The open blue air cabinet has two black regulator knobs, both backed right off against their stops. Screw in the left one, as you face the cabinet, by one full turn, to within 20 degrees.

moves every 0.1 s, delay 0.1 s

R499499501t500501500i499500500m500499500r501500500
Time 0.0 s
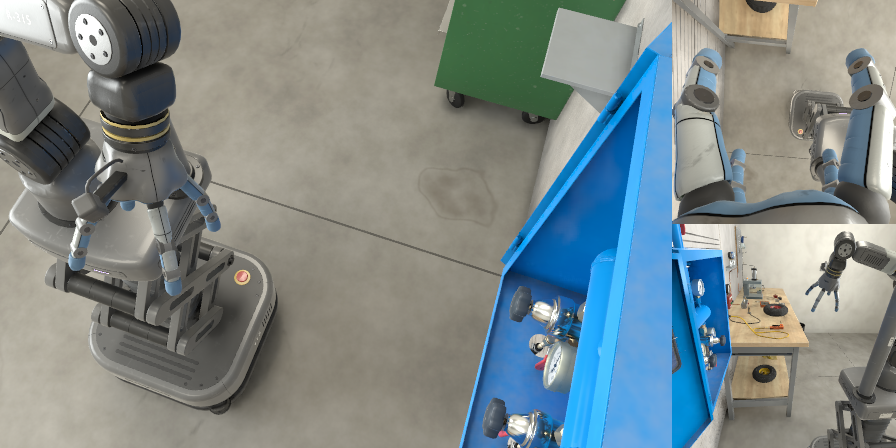C564 R454641313488590458447530579126t500427623i572500623m500572623r428500623e404614367

R501500501500501498500t500512500i488500500m500488500r512500500
R505503501500502495500
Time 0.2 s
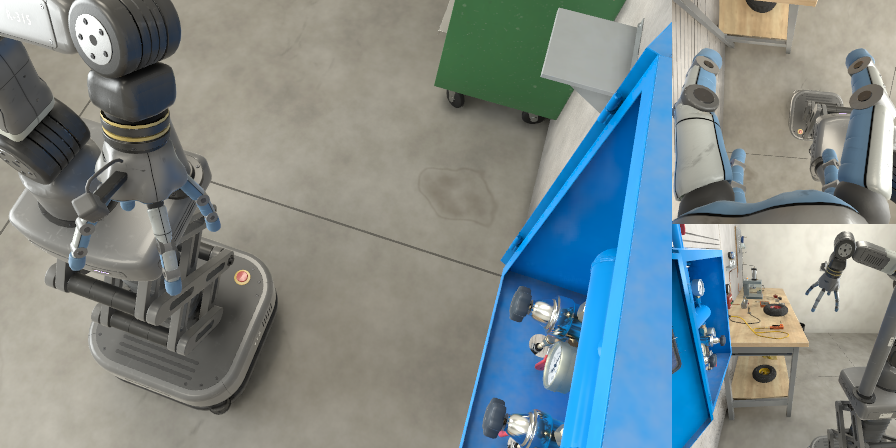C564 R454641313488590458447530579126t500428623i572500623m500572623r428500623e404614367

R513508501501504490500t500511499i489500499m500489499r511500499
R522512501502507485500t500507499i490500499m500490499r510500499
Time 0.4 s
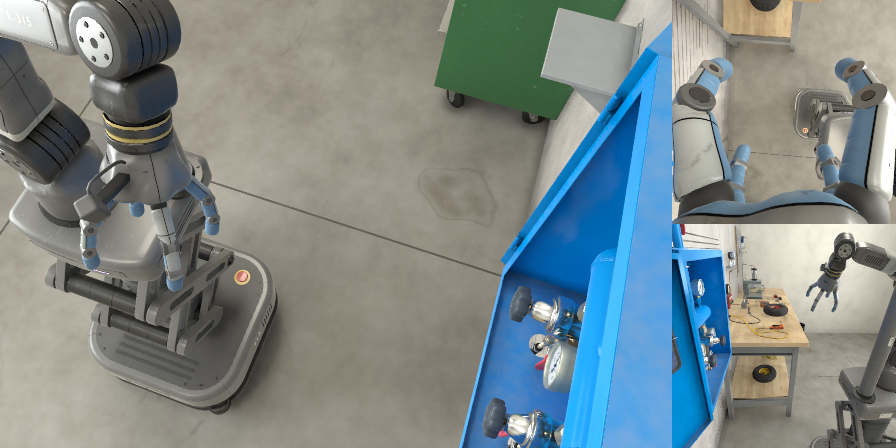C564 R456643313492590458450533580110t500438624i562500624m500562624r438500624e404614368

R532517502504511479500t500506500i489500500m500489500r511500500
R541522503506515473500t500505500i488500500m500488500r512500500
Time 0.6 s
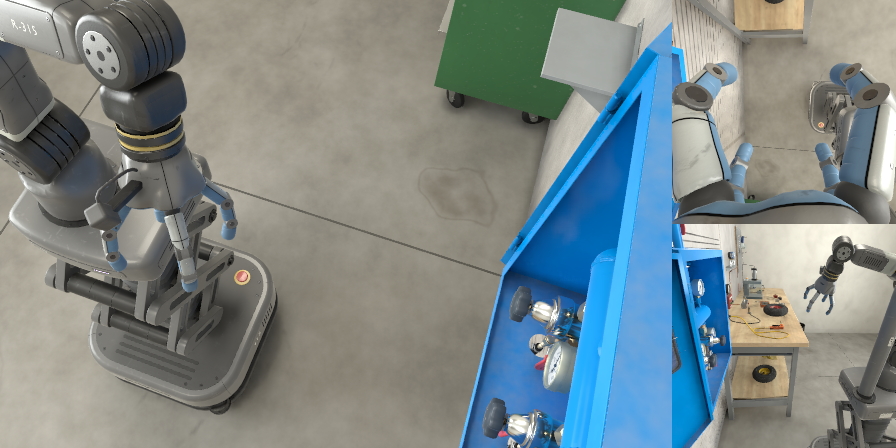C564 R462646313501592460460537584101t500442623i557500623m500557623r443500623e404614367

R545524504508518470500t500505500i489500500m500489500r511500500
R547525505510519469500t500507500i495500500m500495500r505500500
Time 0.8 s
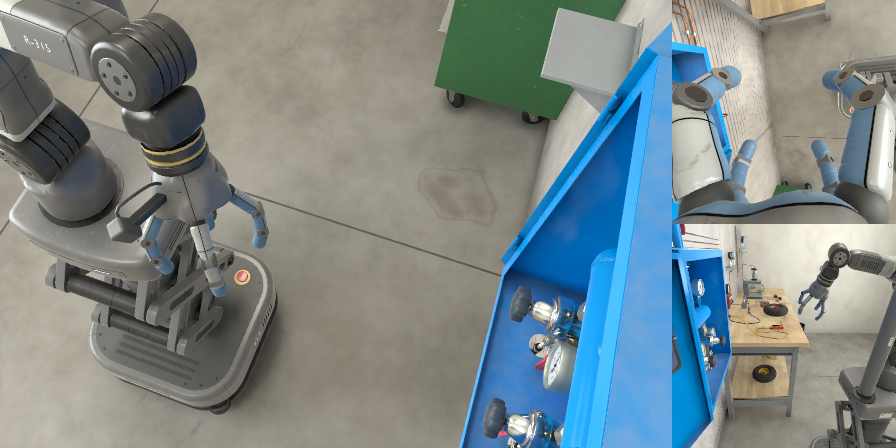C564 R472651314515592463478539589091t500445623i550500623m500550623r450500623e405614367

R548525505511520470500t500508500i495500500m500495500r505500500
R548525505512520470500t500509500
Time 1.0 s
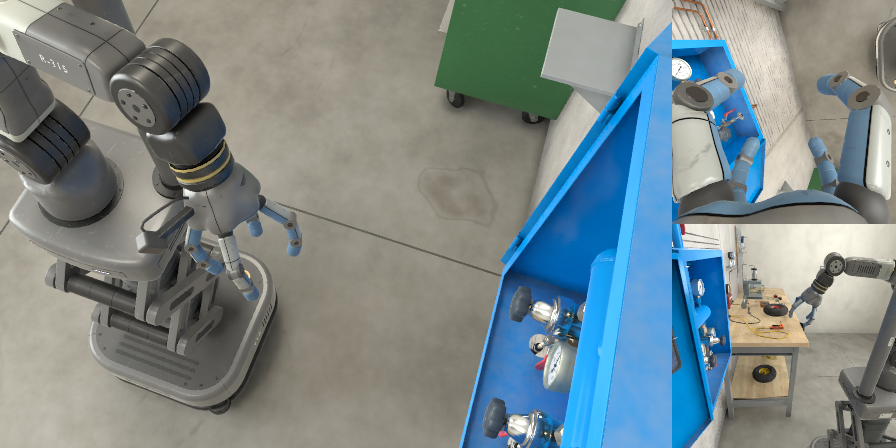C564 R483657315530589467500535594084t500449623i546500623m500546623r454500623e405614367

R548525505513519471500i484500498m500484498r516500498
R548525504513519471500t500501500i499500500m500499500r501500500
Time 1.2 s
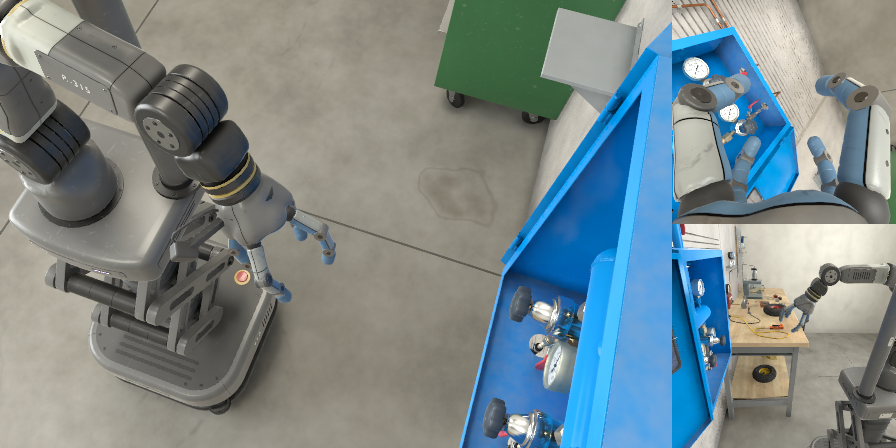C564 R494662316544584469520525595076t500454623i544500623m500544623r456500623e407615366

R549525503513519472500t500509499i488500498m500488498r512500498
R549525502513517472500t500501500i506500501m500506501r494500501
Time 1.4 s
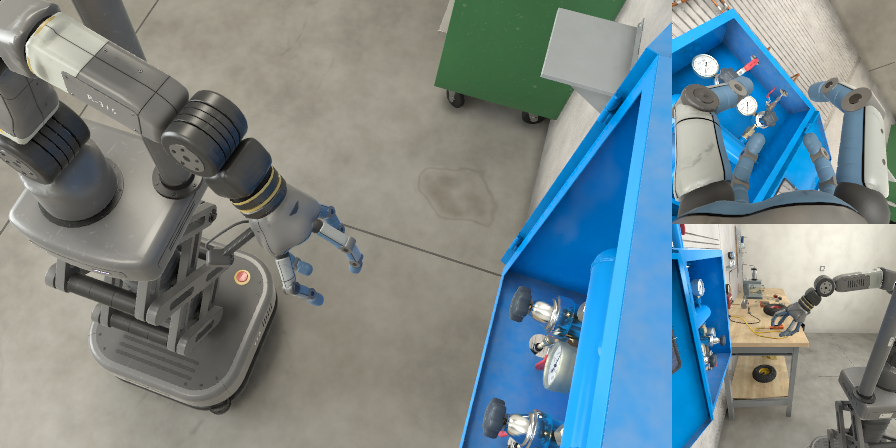C564 R505668316556577469537510592069t500456623i538500623m500538623r462500623e410616364

R550525501513515471500
R550524501513514470500i508500501m500508501r492500501
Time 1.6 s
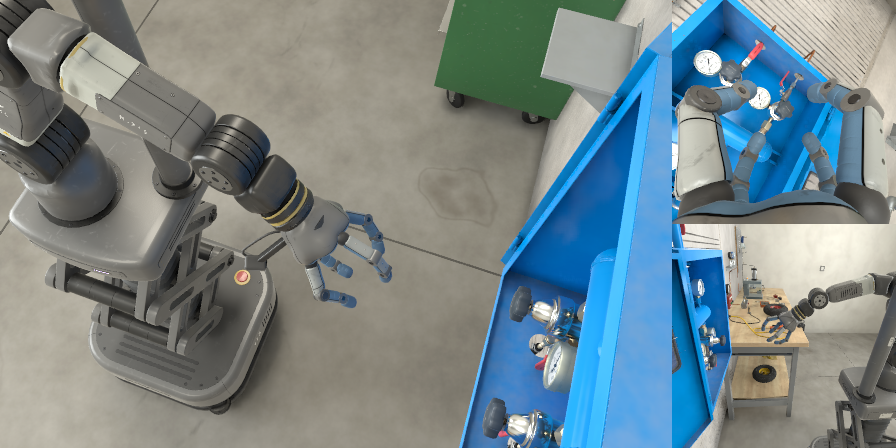C564 R516673316567567469548492587065t500459623i538500623m500538623r462500623e415617363

R548523500513513470500t500498500
R544520501513510471500
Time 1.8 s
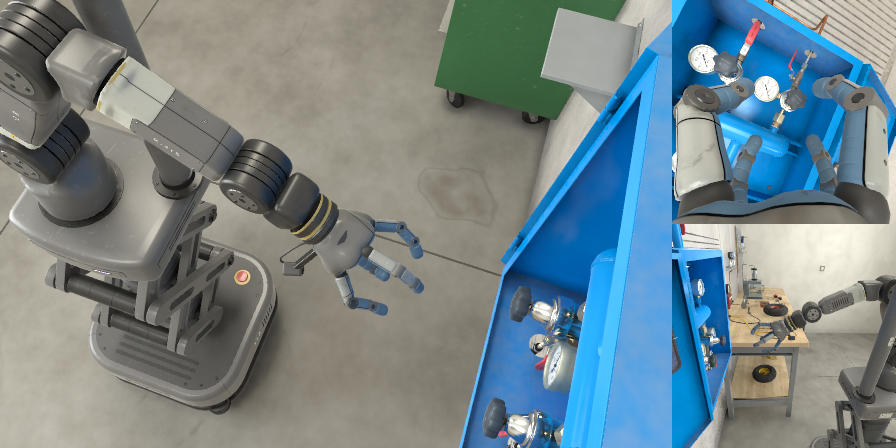C564 R527678316577554467553473580072t500457623i542500623m500542623r458500623e422620360

R541518502513507471500
R539517502514505469500
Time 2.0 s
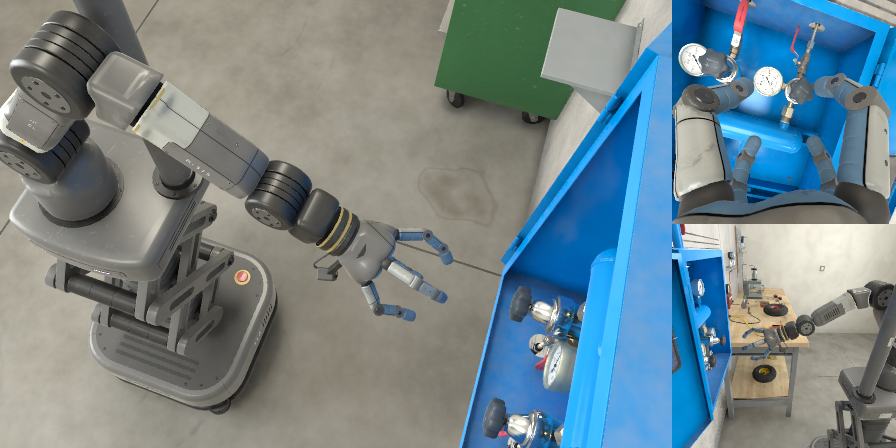C564 R537682316585541466551454573073t500457623i543500623m500544623r456500623e430625358

R534517501514505469500
R526514502512503472500
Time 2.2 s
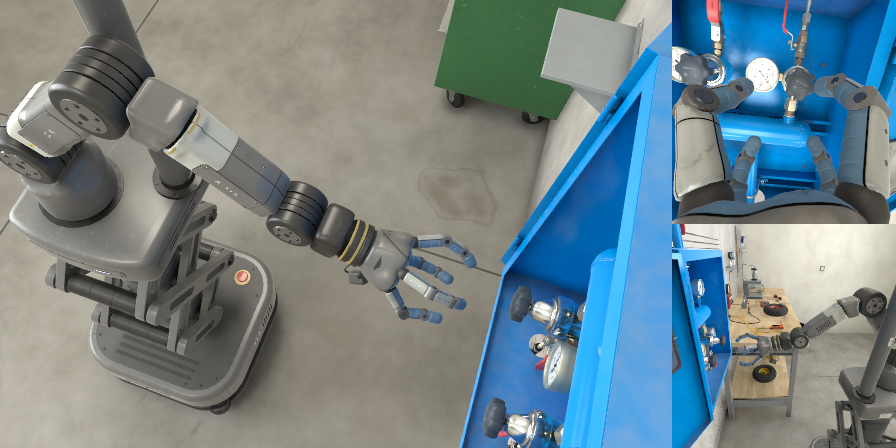C564 R545686316591524466542437565074t500457623i544500623m500544623r456500623e437632356

R517510502509502477500
R509506502506501485500
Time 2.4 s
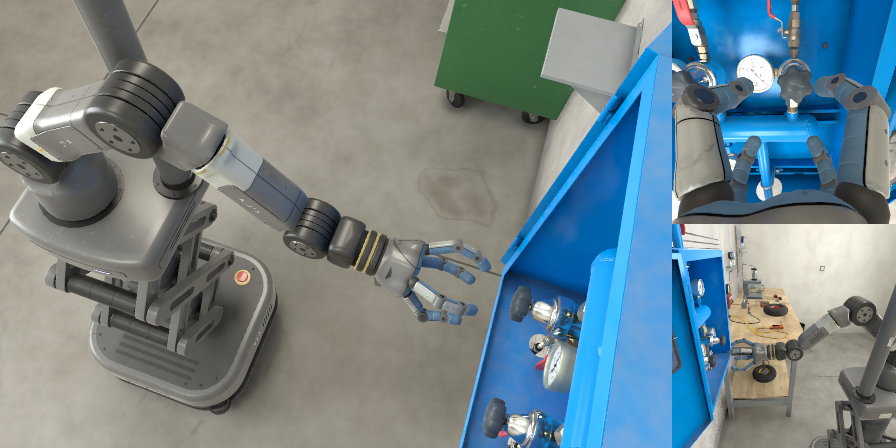C564 R550689316593509465530424558074t500457623i544500623m500544623r456500623e444639354

R504503502504500491500
hold
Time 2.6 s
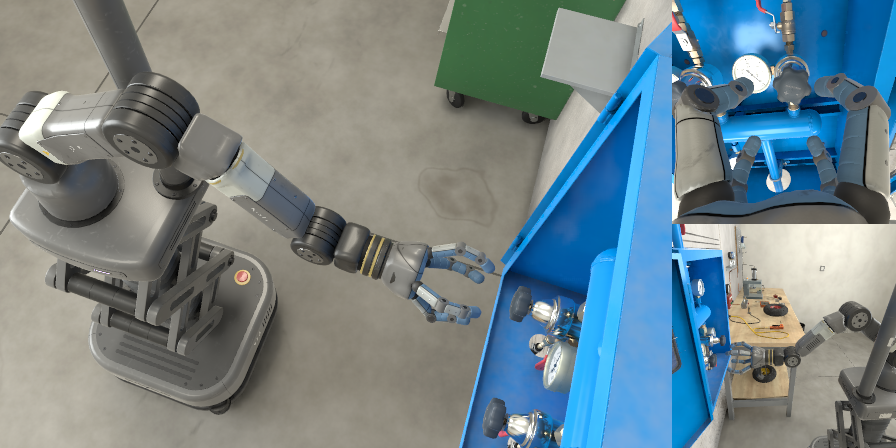C564 R552690316594501465522419555074t500457623i544500623m500544623r456500623e448645353

hold
hold
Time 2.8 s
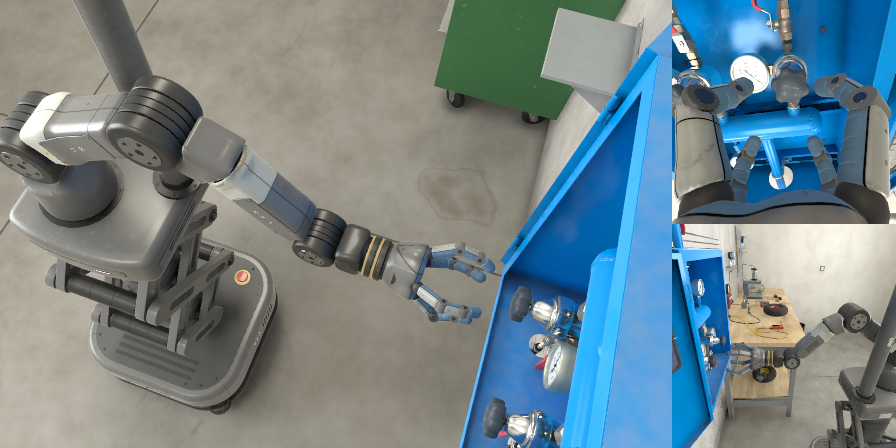C564 R552690316594500465521419554074t500457623i544500623m500544623r456500623e449645353

hold
hold
R499498501
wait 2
R508499499t500502500i498500500m500498500r502500500
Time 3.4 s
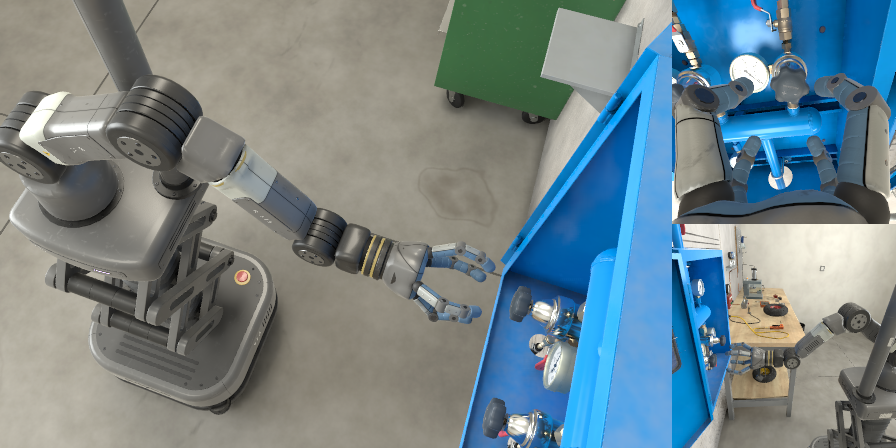C564 R552690316594500465521419554074t500457623i544500623m500544623r456500623e449645353

R517501497t500505500i495500500m500495500r505500500
R523502497
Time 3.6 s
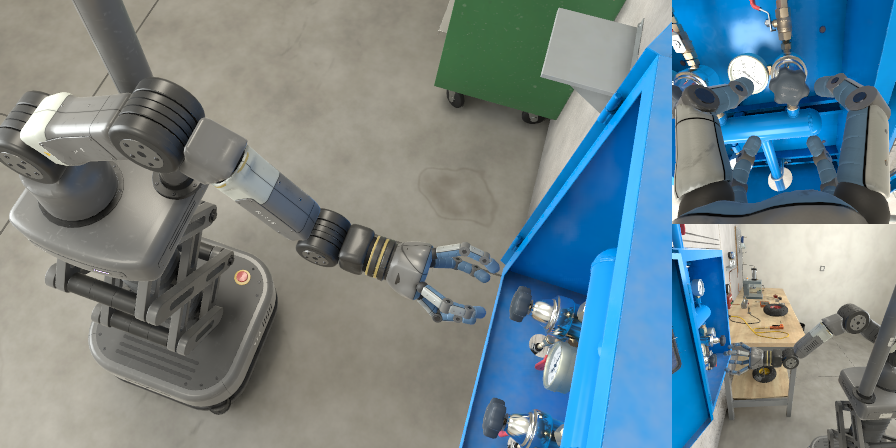C564 R555690316594500465521419554072t500457623i543500623m500543623r457500623e449646353

R524502496499500499500t500505500i495500500m500495500r505500500
R521501496t500505500i495500500m500495500r505500500
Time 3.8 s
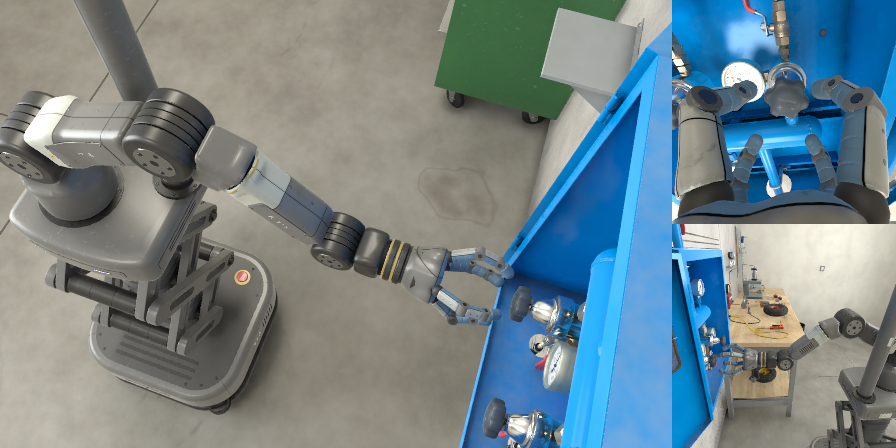C564 R560691315594500465521419555066t500461623i540500623m500540623r460500623e452651353

R516500496t500505500i495500500m500495500r505500500
R510499497t500505500i495500500m500495500r505500500
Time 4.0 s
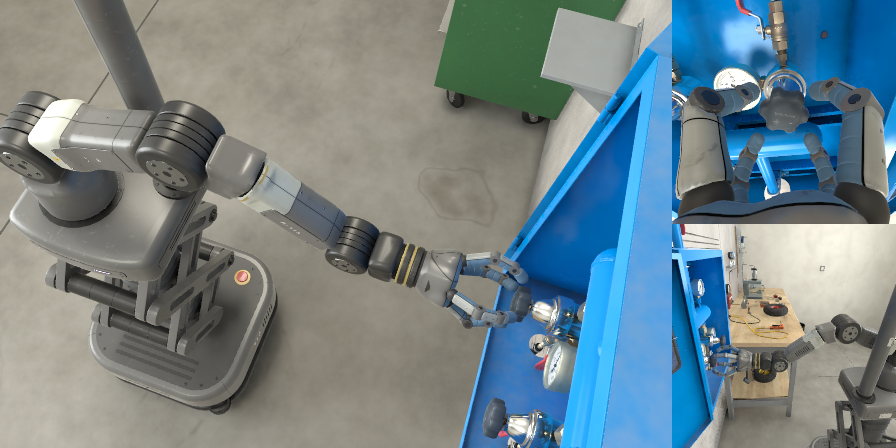C564 R565691314594499465520419555061t500463623i538500623m500538623r462500623e454656352

R505498499t500505500i495500500m500495500r505500500
R501498500t500505500i495500500m500495500r505500500
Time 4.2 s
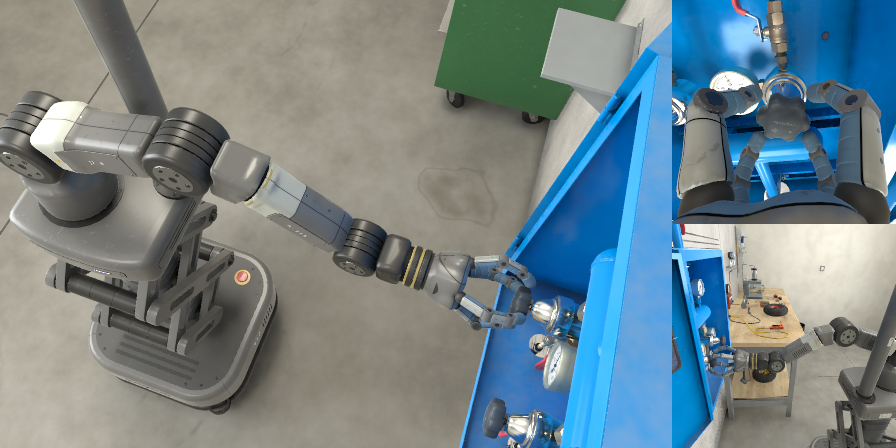C564 R567691313594499465520419555055t500466623i535500623m500535623r465500623e455659352

Rt500505500i495500500m500494500r506500500
Rt500505500i495500500m500494500r506500500
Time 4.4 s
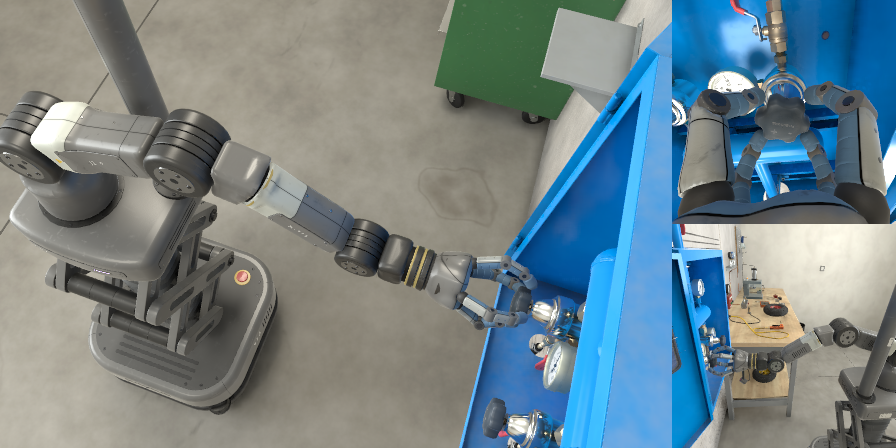C564 R567691313594499465520419555048t500470623i531500623m500531623r469500623e455660352

Rt500505500i495500500m500494500r506500500
Rt500505500i499500500m500494500r501500500
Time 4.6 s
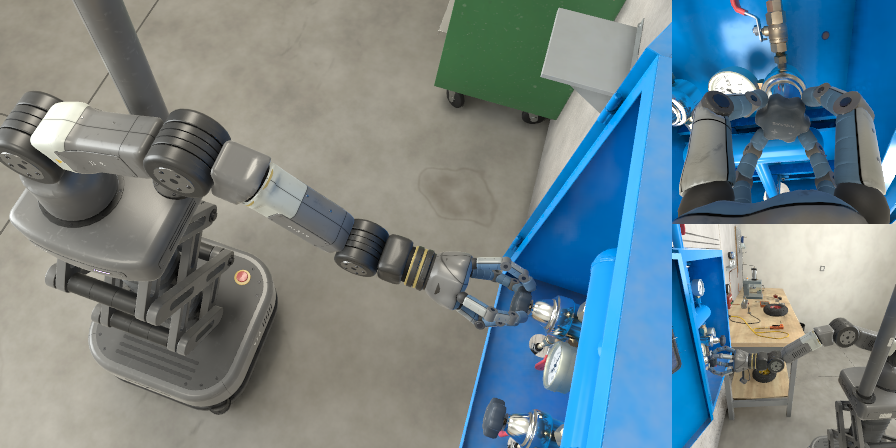C564 R567691313594499465520419555043t500472623i530500624m500529623r470500624e455660352

Rt500505500m500494499
Rt500499500m500494500r500500499
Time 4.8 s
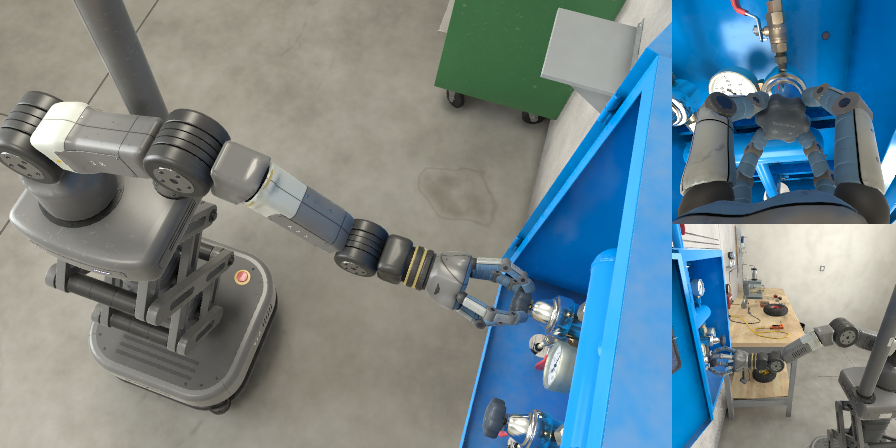C564 R567691313594499465520419555038t500474623i530500624m500526623r470500624e455660352

R499498500503500499500t500501499i497500499m500498499r503500499
R499498500518500494500t500515493i478500491m500481491r523500491
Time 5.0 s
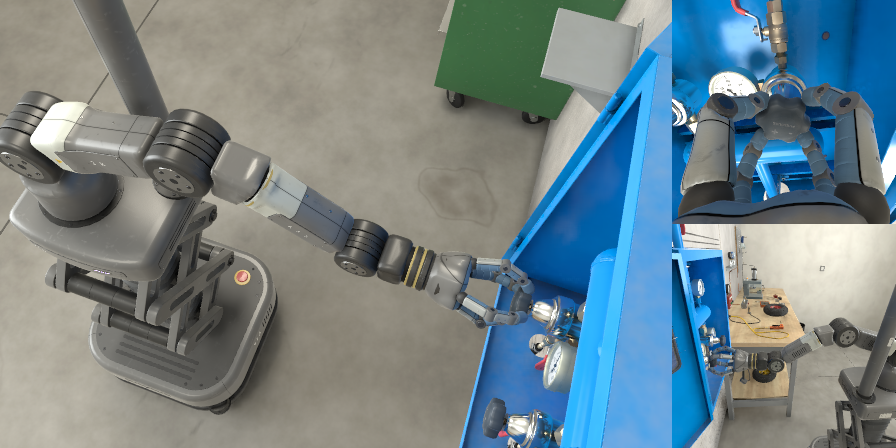C564 R567691313594499465520419555037t500474624i530500624m500524624r470500624e455660352

R499499500534500487500t500528485i462500478m500466477r538500478
R499499500545500483500t500535477i454500466m500457465r546500466
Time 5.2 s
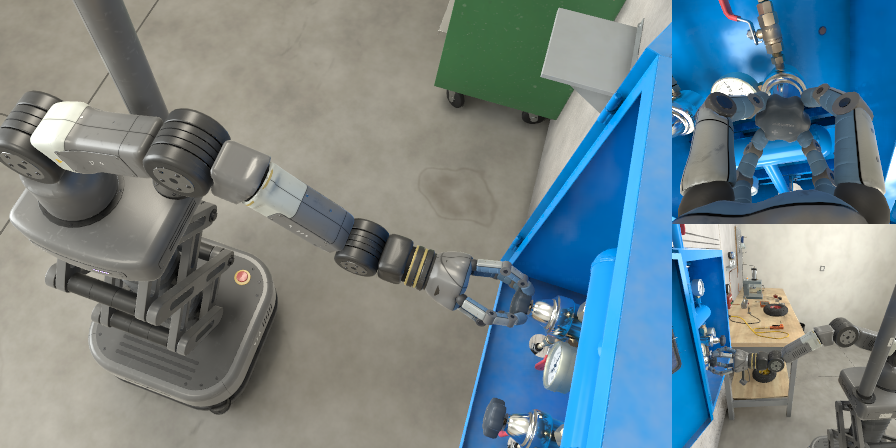C564 R567691313594500465515410540035t500475623i529500623m500523623r471500623e455660352

R498499501551500481500m500458466
R498499501553500480500t500532478
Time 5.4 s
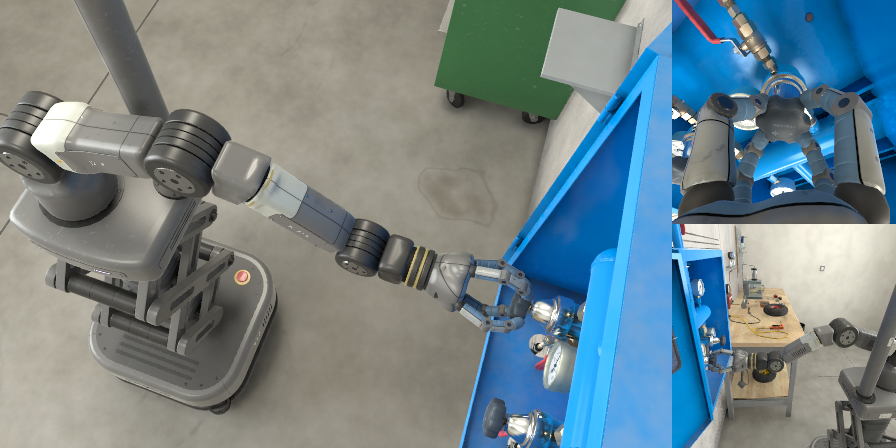C564 R567691313593500464499400497032t500476622i528500622m500522622r472500623e455660352

R498499501553499479500t500532479m500459467
R498499501554499479500
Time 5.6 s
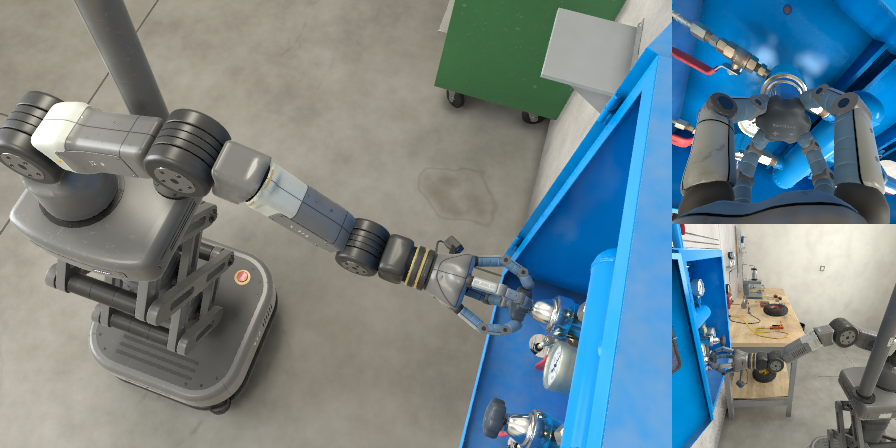C564 R567691313593500464488406469032t500477622i528500622m500522622r472500623e455660352

R498498501554500479500
R498498502554500480500
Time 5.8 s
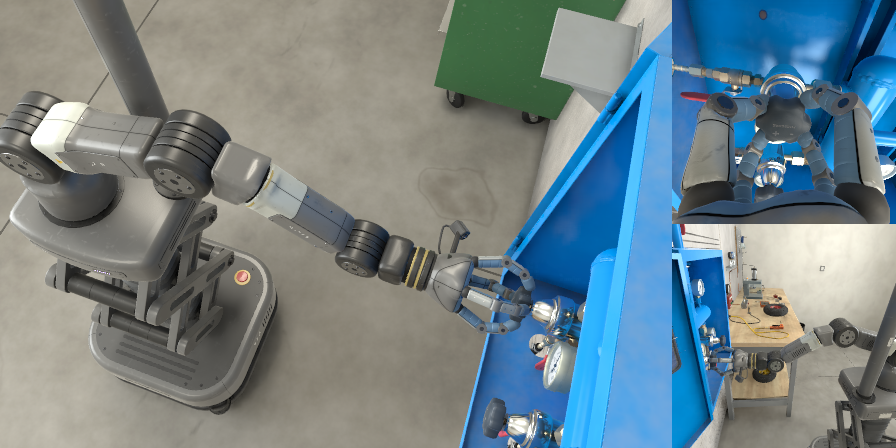C564 R567691313593500464473435429032t500477622i528500622m500522622r472500623e455660352

R498498502554499479500
R498498502554500479500
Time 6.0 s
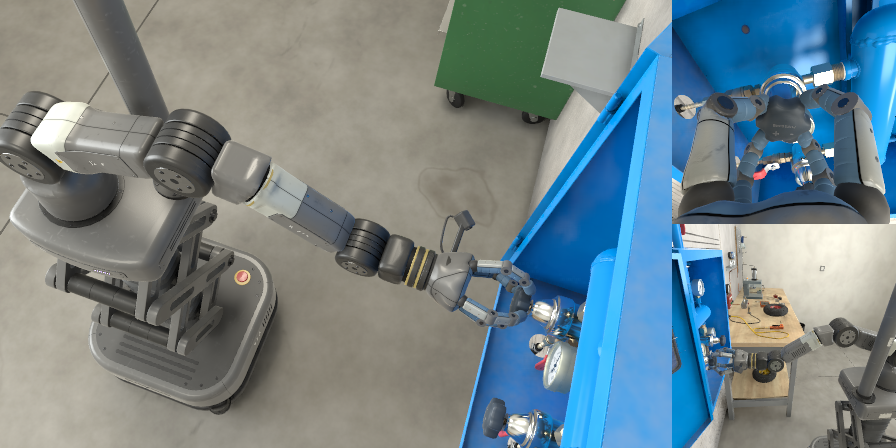C564 R567691313594500465467461414032t500477622i528500622m500522622r472500623e455660352

R498498502554500479500
R498498502554500479500
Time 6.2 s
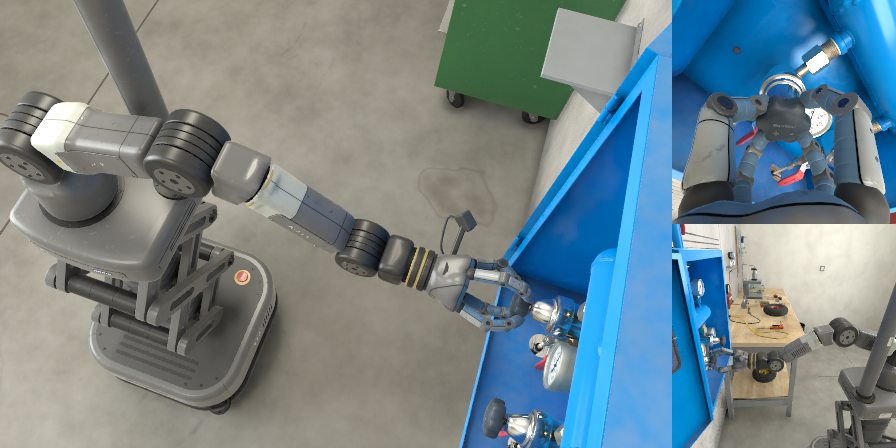C564 R567691313593501464464502407032t500477622i528500623m500522622r472500622e455660352

R498498502553500479500
R498498502549500481500
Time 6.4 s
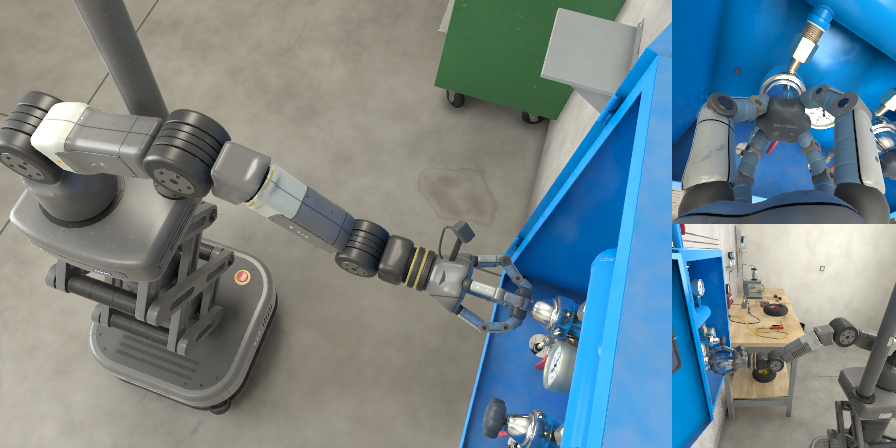C564 R567691313594500465470552420032t500477622i528500623m500522622r472500622e455660352

R498498502542500483500
R498498502526501489500
